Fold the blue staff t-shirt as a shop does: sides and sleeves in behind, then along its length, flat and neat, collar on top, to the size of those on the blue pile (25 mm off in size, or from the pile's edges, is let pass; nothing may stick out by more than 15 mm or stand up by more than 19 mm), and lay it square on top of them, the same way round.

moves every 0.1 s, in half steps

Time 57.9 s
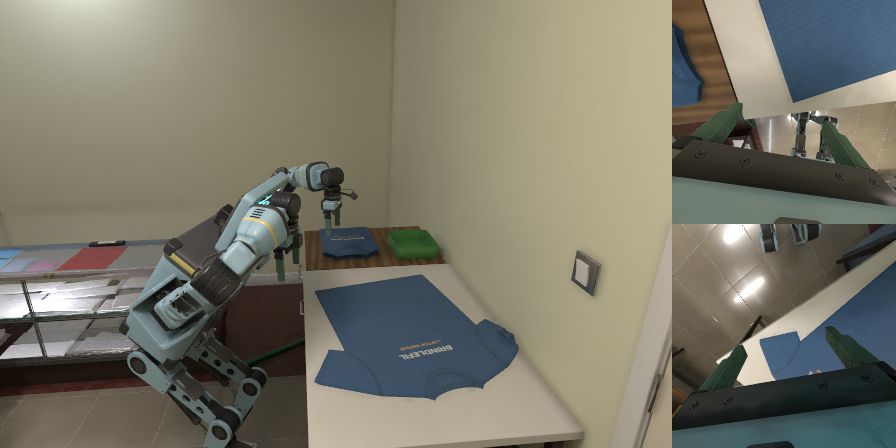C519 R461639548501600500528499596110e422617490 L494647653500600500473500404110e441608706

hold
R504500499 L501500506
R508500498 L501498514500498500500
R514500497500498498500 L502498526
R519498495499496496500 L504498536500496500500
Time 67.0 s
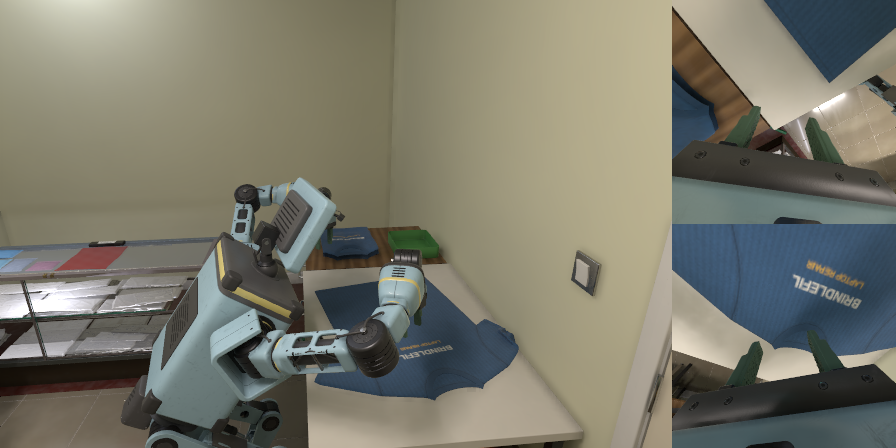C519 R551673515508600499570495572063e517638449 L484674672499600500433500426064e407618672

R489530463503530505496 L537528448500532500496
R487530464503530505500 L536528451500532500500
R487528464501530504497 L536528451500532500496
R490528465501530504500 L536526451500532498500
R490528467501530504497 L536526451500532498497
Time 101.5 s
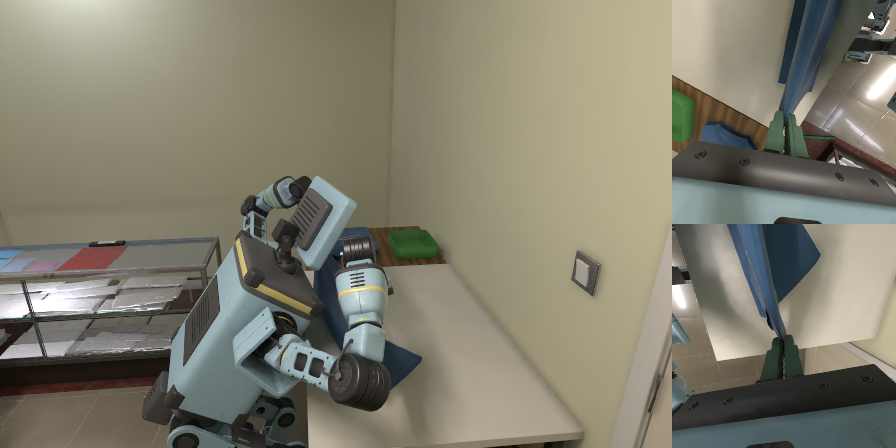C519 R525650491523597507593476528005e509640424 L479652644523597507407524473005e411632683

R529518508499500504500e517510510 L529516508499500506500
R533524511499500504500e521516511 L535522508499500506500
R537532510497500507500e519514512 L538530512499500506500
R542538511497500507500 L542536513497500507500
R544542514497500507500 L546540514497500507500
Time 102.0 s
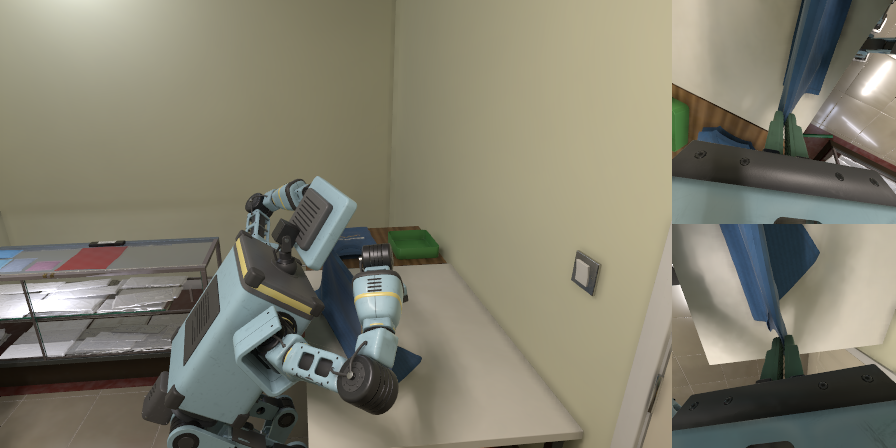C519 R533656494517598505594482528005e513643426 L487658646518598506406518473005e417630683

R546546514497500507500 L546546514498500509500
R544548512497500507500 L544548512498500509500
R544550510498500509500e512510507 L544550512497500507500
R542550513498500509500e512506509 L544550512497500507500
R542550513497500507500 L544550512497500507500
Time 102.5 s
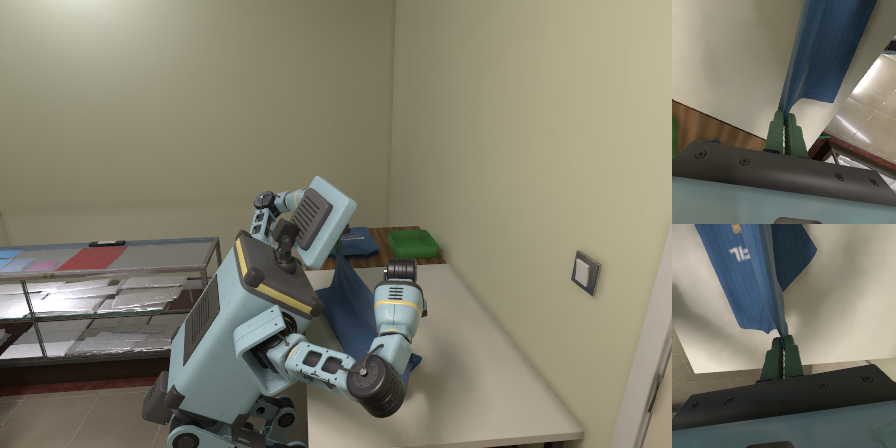C519 R545669497510599503595490528005e518646429 L499670650510599503404510472005e427629682

R544550512497500507500 L542550513498500509500e543506498
R544550512497500507500 L542550513498500509500
R542550513498500509500 L544550512497500507500
R542546513498500509500 L544548512497500507500
R544546512498500509500 L544546512498500509500
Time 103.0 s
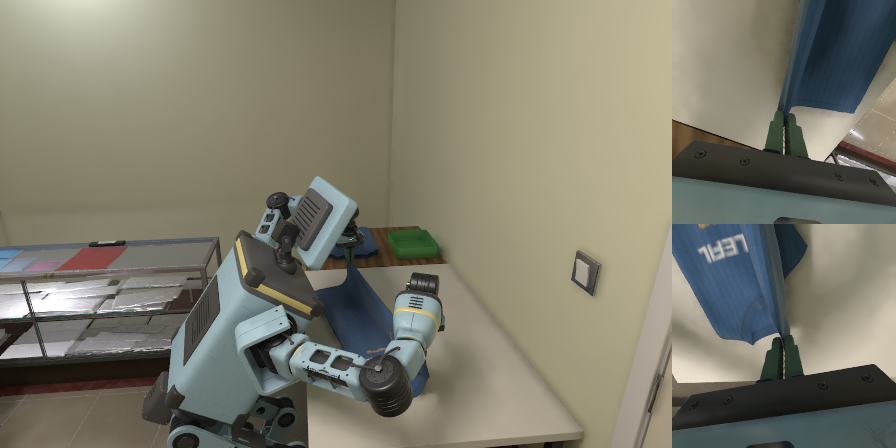C519 R558684501501600501596499528005e524651435 L512685654501600501404501472005e439629681

R544544512496500509500 L544544512498500509500
R544544512496500509500 L544544512496500509500
R542544513498500509500e522508532 L544544512496500511500
R542542513498500509500 L544544512498500511500
R544540512496500509500 L544542512498500509500
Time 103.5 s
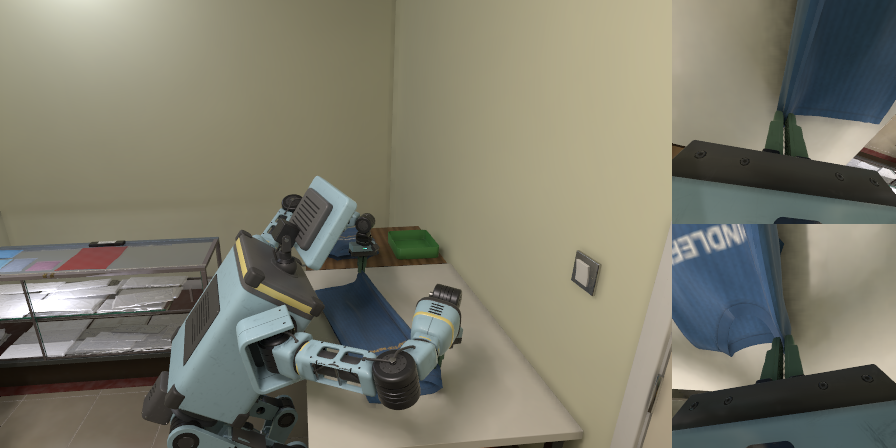C519 R569696505492600498596509528005e531654444 L523697657491600498404491472005e454631677

R544540512496500509500 L542540513496498509500
R540536511498500509500 L540536513496498509500
R537532510498500509500 L537530510498500509500
R533526509497500507500 L533524509500500508500
R527520508497500507500 L529520508499500506500e536526485
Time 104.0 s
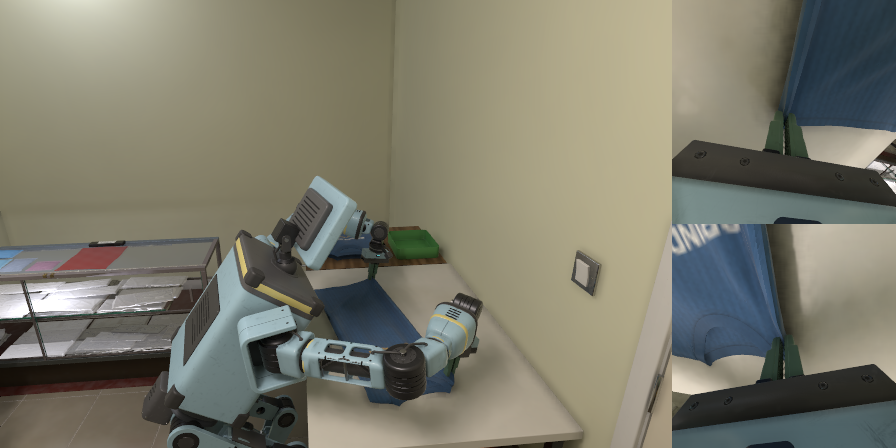C519 R580705508483598495594518528005e537658455 L534706660483598495406482472005e468637671

R520514506 L520516506499500504500e523530495
R515510505499500502500 L514512505499500502500e516526498
L507506503
hold
R500500500
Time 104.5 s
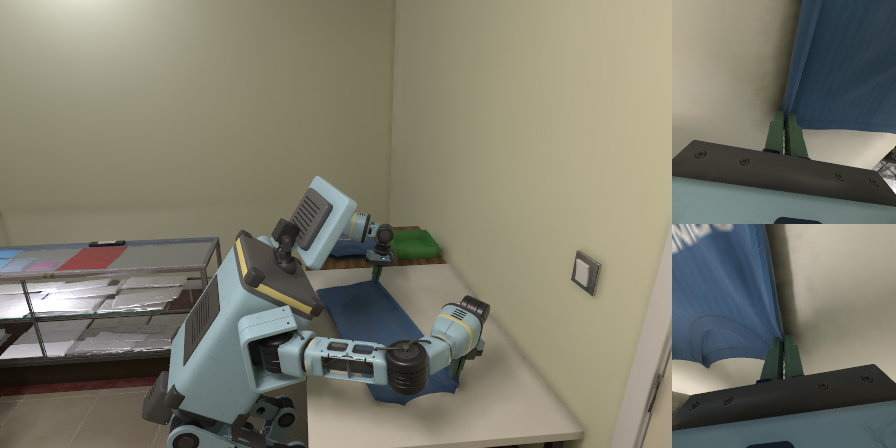C519 R583707509480598494594521527005e538659459 L537709661480598494406479472005e472642670

hold
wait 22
R500502502 L501500498
R499502502500498500511 L503500495500500500511
R501502504500498498500 L505500497
R505500503501500496511 L506500501500500498515
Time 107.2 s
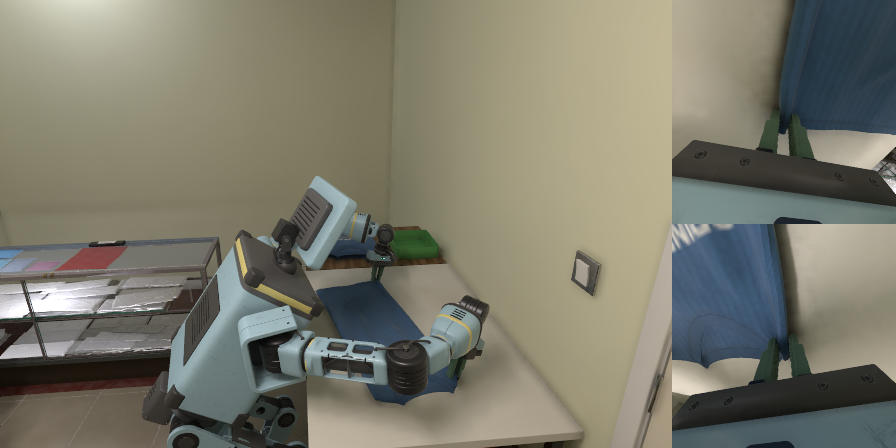C519 R583708509481598494594520528016e539659459 L538709661480598494406480472016e473642670

R509498502 L509500502501500496500
R511498502501500496506 L509498504503500493506
R511498504503500493500 L511498504503500493500
R511498504502500491500 L511498504502500491500
R514498505502500491500 L513498503502500491500
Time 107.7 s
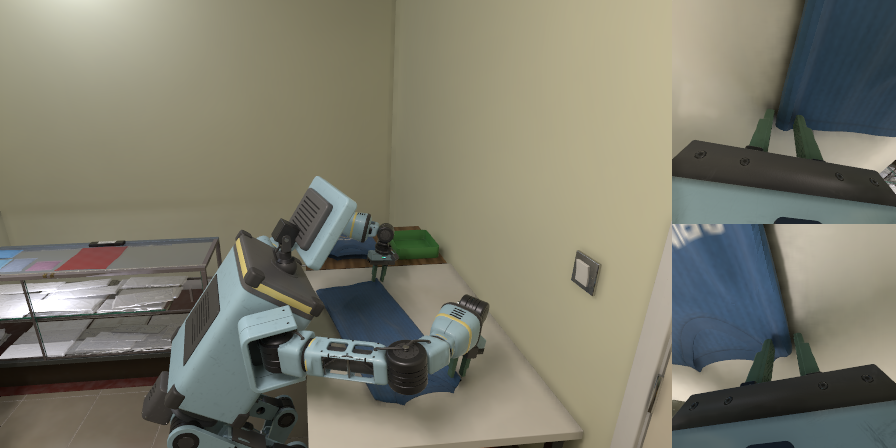C519 R586707510485599496595515528029e538659459 L540709662485599496405484472029e472641670

R515500505502500491500 L515498505502500491500
R517498504504500491500 L517498504502500491500
R517496504504500491500 L517496504502500491500
R515490505502500491500 L515490505504500491500
R514484505502500491506 L514484505504500491507
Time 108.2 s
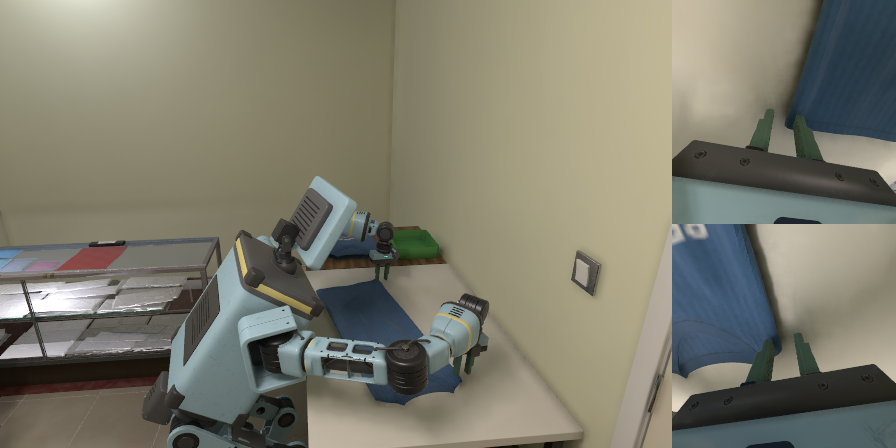C519 R590707511494600498596507528029e538658459 L544708663493600498404493472029e472641670

R507472504503500493500 L507474503503500493500
R500462502503500493511 L500462500501500494506
R492452500 L493452496501500496500
R484446500501500496505e493472489 L486446491501500496505
R474444502e492470485 L480444484
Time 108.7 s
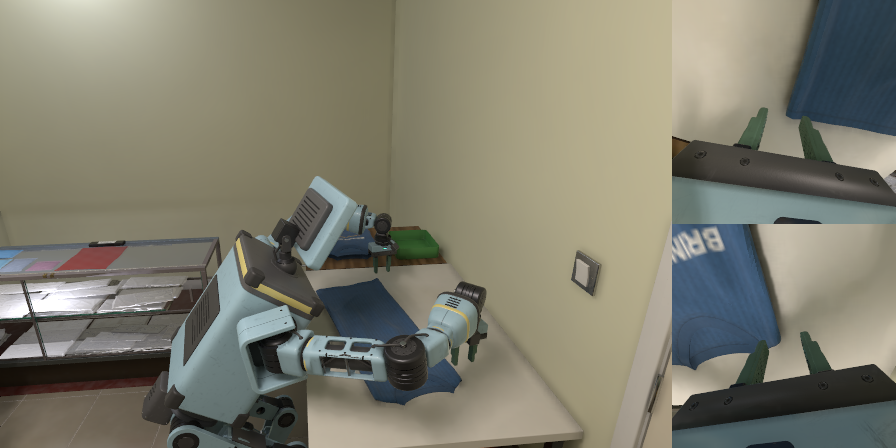C519 R590696512500600500596500529046e537653457 L544697662500600500404500472045e468636671

R467448501500500500505e489474486 L475446479500500500505
R466458506 L474456477
R471470507 L478470478
R482484504 L487484487
R494496501
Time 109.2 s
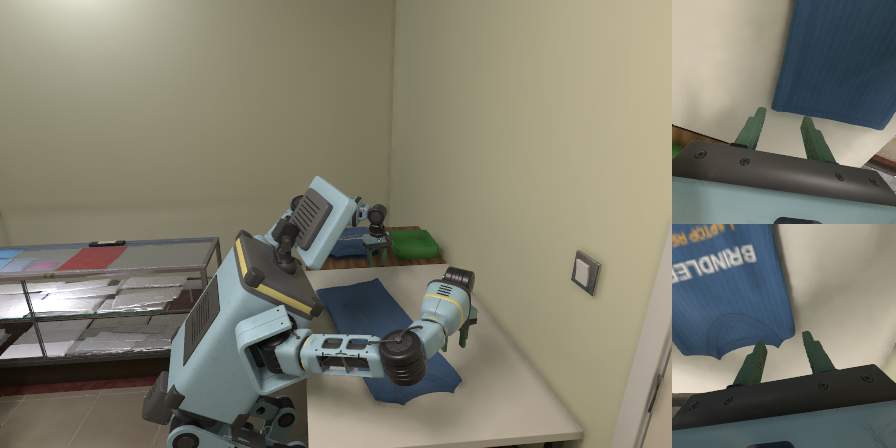C519 R582686513500600500596500529051e535649454 L538687657500600500404500472050e463630672

hold
R500500500
R500500500
L500502500
R500502500e500496500 Le500498500
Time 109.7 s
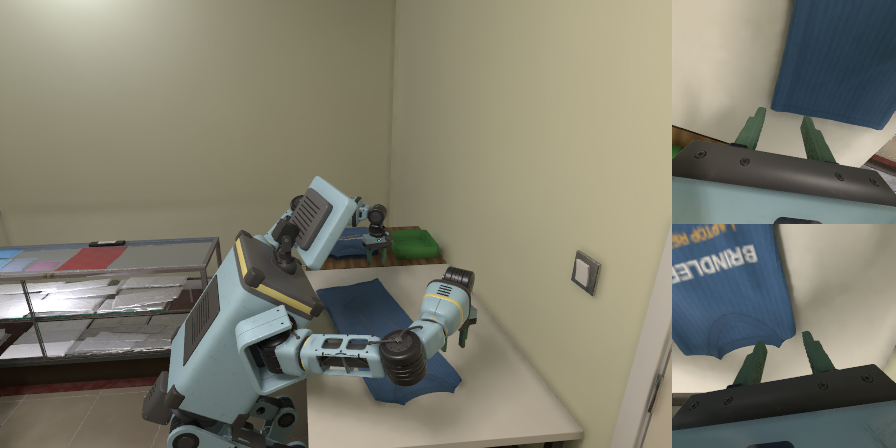C519 R582686513500600500596500529051e535649455 L538687657500600500404500472050e463630672

Re498494499 Le500494500
Re498490499 Le500490500
Re498488499 Le502488500
Re498486499 Le502484500
Re498484499 L500502500e502482500
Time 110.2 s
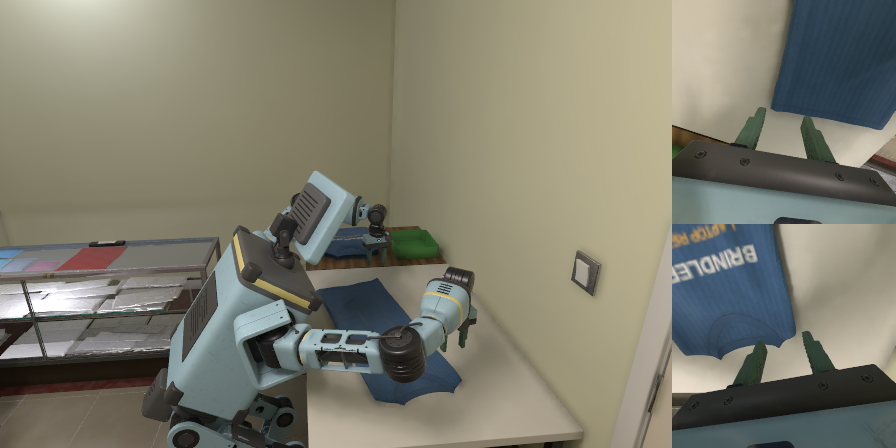C519 R582686513500600500596500529051e535646454 L538687657500600500404500472050e463627671

R500502500e498482499 Le502482500
R500504500e498482499 L500504500e502482500
Re498482499 Le502480500
Re498480499 Le502478500
Re498478499 Le504478499
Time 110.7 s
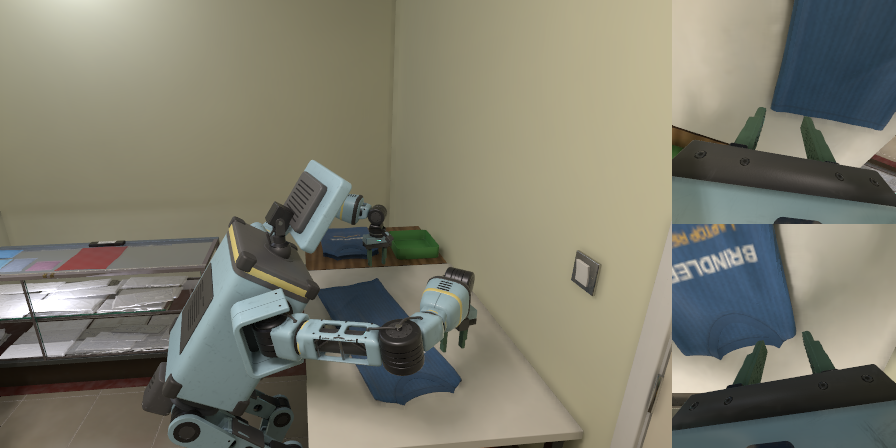C519 R582686513500600500596500529051e534641454 L538687657500600500404500472050e464622671

Re496476499 Le504478499
Re496476501 L502502500e504478499
Re496476501 Le505476497
Re496476501 Le503476497
R498502500e496476501 Le503476497
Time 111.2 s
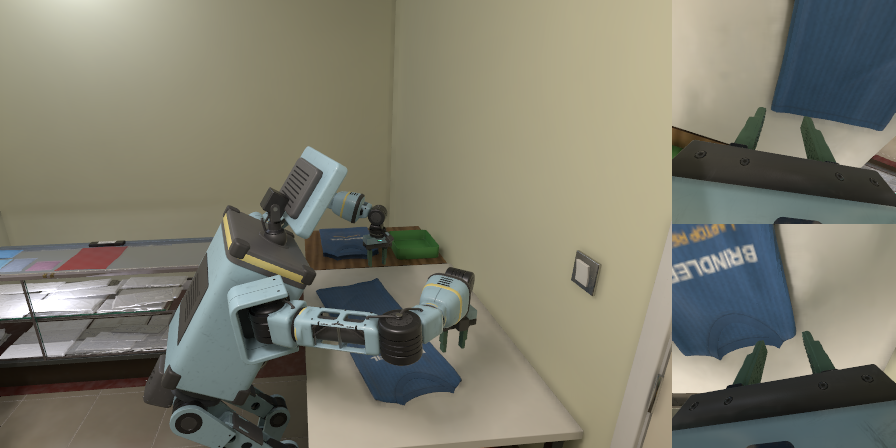C519 R582686513500600500596500529051e533634454 L539688657499600500404499472050e465616671

Re496474501 Le505474497
Re497472503 Le505474495
Re497474503 Le505478495
Re497480503 Le503482497
Re495478505 Le505480495
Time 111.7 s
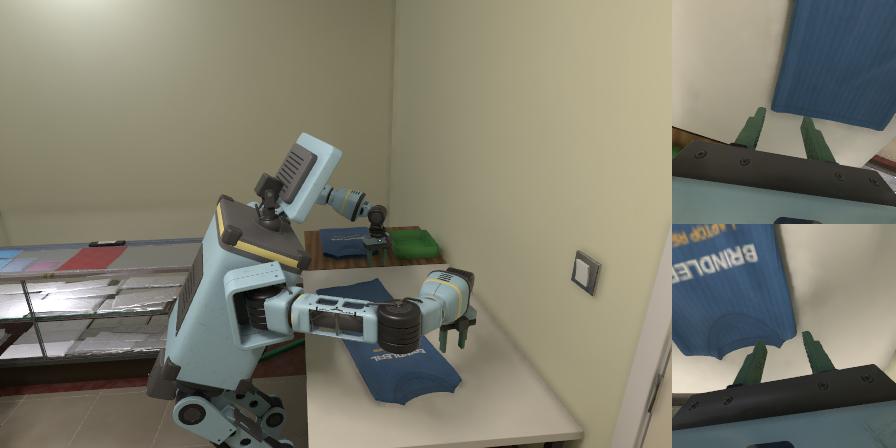C519 R582686513500600500596500529051e532628455 L538687657500600500404500472050e466610670

R500498500e494470508 Le506474490
Re494470508 L500500498e506476490
R500500500e496476507 Le504482491
Re495484505 L500500500e503486493
Re497488505 Le503488493
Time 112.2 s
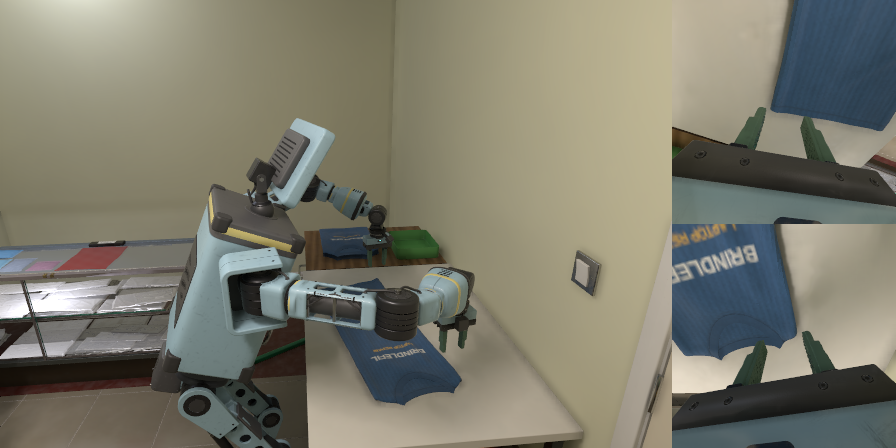C519 R582686513500600500596500529051e531621457 L538687657499600500404500472050e468604667

R500496500e497488503 Le501490496
Re496492501 L500498500
R500496500
hold
hold
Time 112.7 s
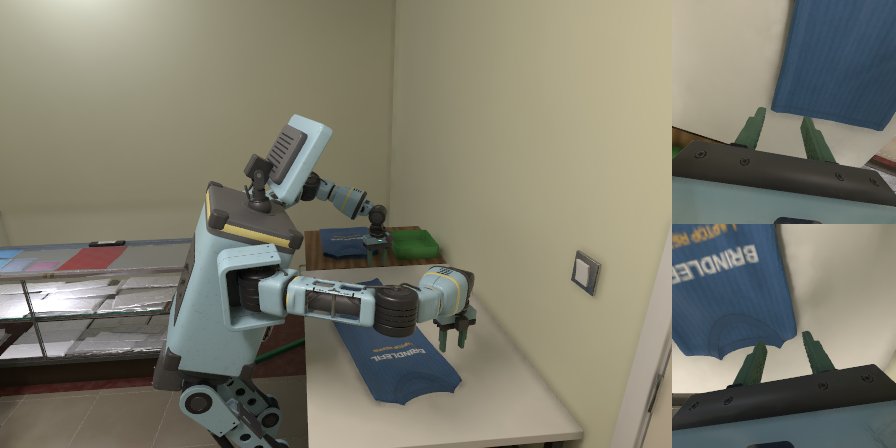C519 R582686513500600500596500529051e530619457 L539687657499600500404499472050e468603666

hold
R499496504500504500500 L496494499500494500500
R498498509500510500500 L491490498500490500500
R495498515500514500500 L489484496500486500500
R493498522500518500500 L486480495500482500500
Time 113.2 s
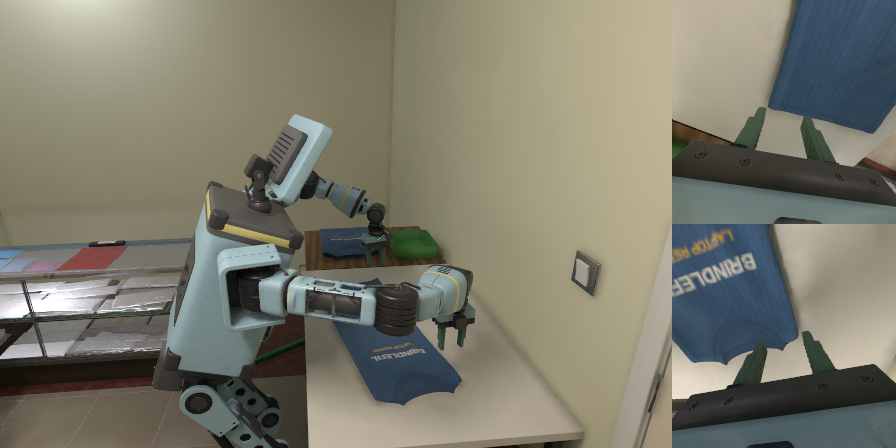C519 R581686515500600500598500521051e531619458 L537685656500600500407500464050e467601667

R492498529500524500500 L480478494500476500500
R491500531500528498500 L476474495500472500500
R489500533500532498500 L474472494500468500500
R486500536500532500500 L473468492500468500503
R488500536500532500500 L473468492500468500500
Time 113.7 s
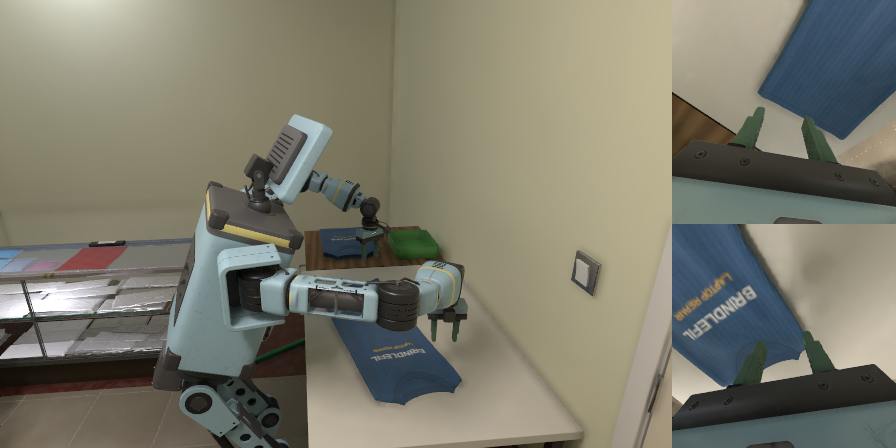C519 R578686524500600500600500493051e532620463 L530678654500600500420500440053e461595670

R488500536500534500500 L474470494500466500500
R488500538500534500500 L473470492500466500500
R488498536500532500503 L473470492498468500500
R488498536502532500500 L474470494498468500500
R488500538502534500500 L474470494500468502500
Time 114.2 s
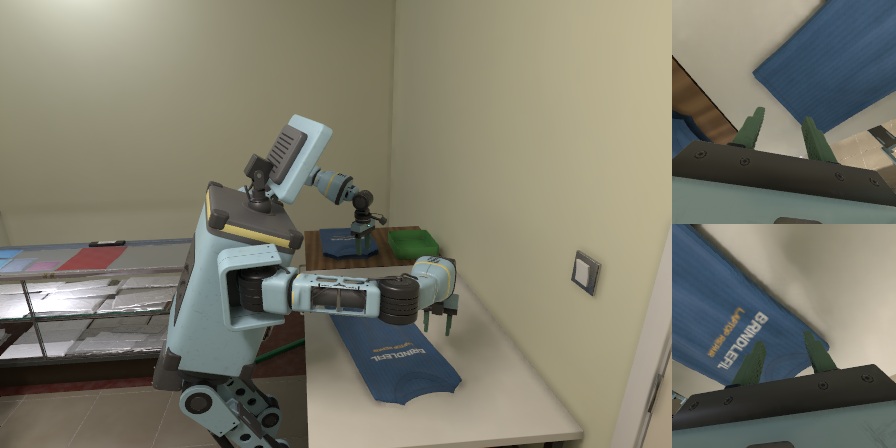C519 R575686534500600500593500463054e533620470 L523670652501600500442500418053e454589672

R488500538500534500500 L471470492500468502500
R490500535500532500500 L471470492500466500500
R488500536500532500500e502494526 L474470494500466500500
R488500536500534500500 L474470494500468500500
R490500537500534500500 L473470492500468500500
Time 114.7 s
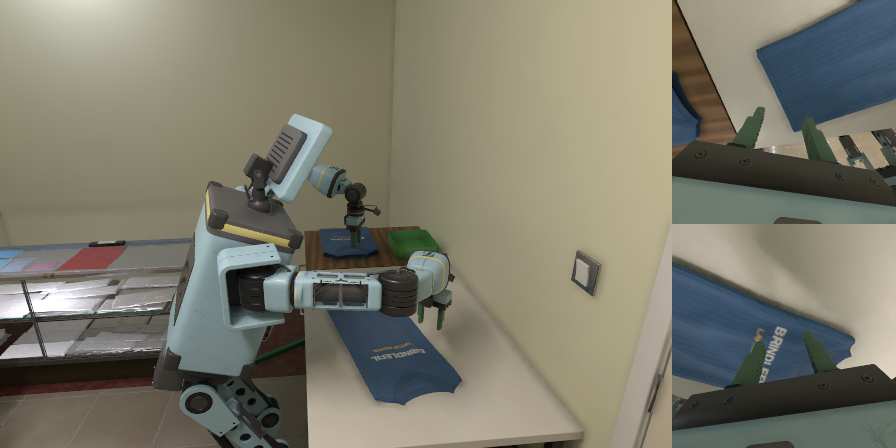C519 R572686544500600500577500436054e534619477 L516662650501600500470500405053e447583673

R488502536500532500500 L471470492498466500500
R488500536500532500500 L473470492498466500500
R488498536500532500500 L474470494500468500503
R488500536500532500500 L473470492500468502500
R488500536500532498500 L473470492500468502500
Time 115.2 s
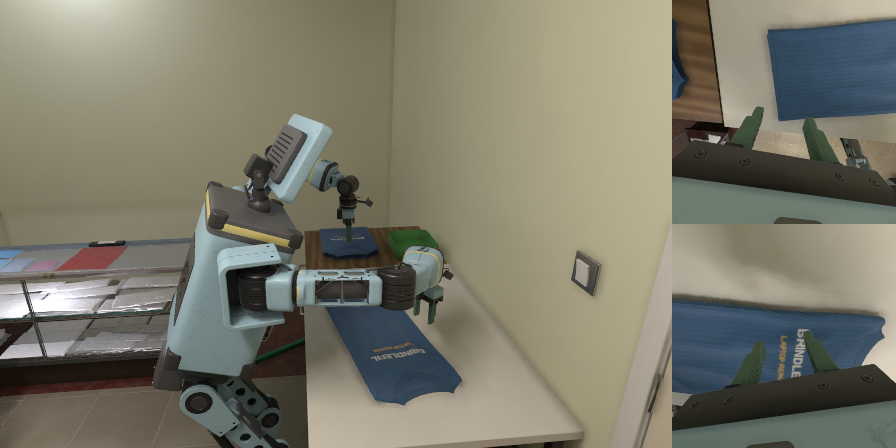C519 R568686554500600500554500416054e534620485 L509654648500600500501500400056e439578673

R490500535500532500500 L474472494500468500500
R491500533500530500503 L476474493500470500500
R490500529500526500500 L478478495500474500500
R491500523500522500500 L483480496500480500500
R495500515500516500500 L487486497500484500500
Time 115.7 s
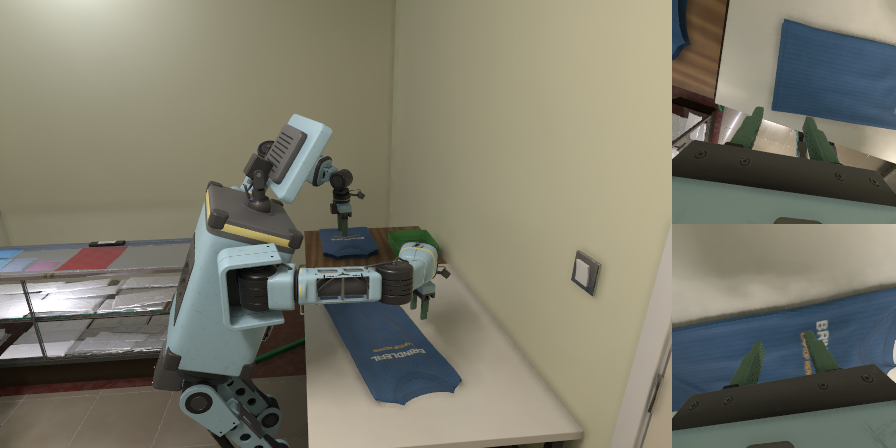C519 R566686561500600500532500405057e534620492 L503647647501600500525500403056e433574673

R497500513500510500500 L491490498500488500500
L496494499
R499500502500502500500
hold
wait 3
L500500500500502500500
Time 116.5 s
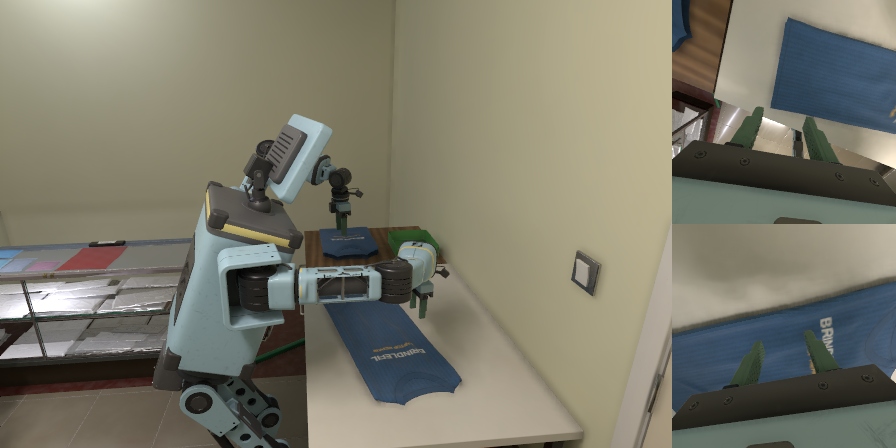C519 R566686563500600500528500404057e534620494 L502646646501600500529500404056e432574673

L500498500500506500500
L502498500500508498500e497510507
L502498500500510498500
L500498500500512498500
L501494498499514496500
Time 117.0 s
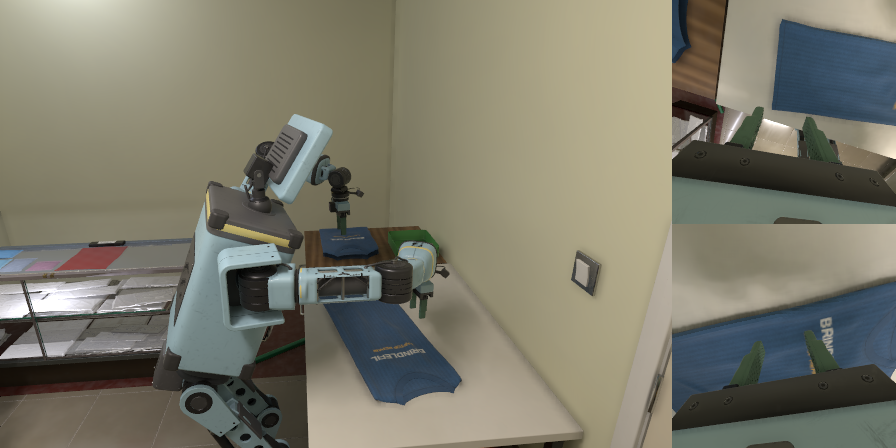C519 R566686563500600500528500404057e534620494 L502646646502600500520499402056e431575674

L501494498499516494500
L502494500501520494500
L502494500501522494500
L502492500501524494500
L502490500501526494500e490514511
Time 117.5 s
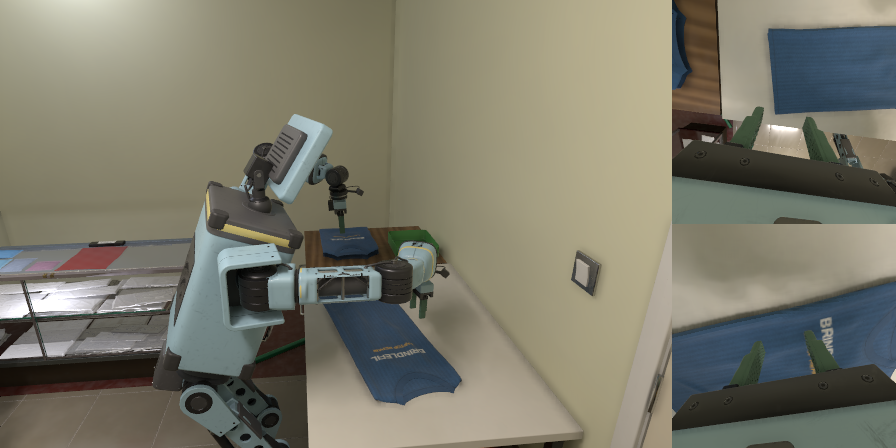C519 R566686563500600500528500404057e534620494 L503644646507600499502498400056e428577676

L502488500502528491500e488518511
L502490500502530491500e488518511
L502488501504532491500
L504484501504536489500
L502486501504536489500
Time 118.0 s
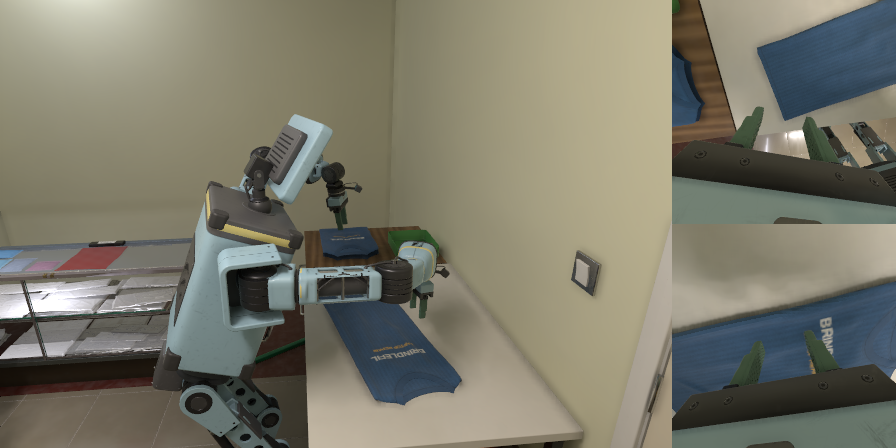C519 R566686563500600500528500404057e534620494 L504640646516599497470502405056e425581678

L502484501505538488500e482520512
L503482503507540486500e482522512
L503482503509540486500e480522513
L501480506511542485500e480520511
L501480506513542485500e480522511
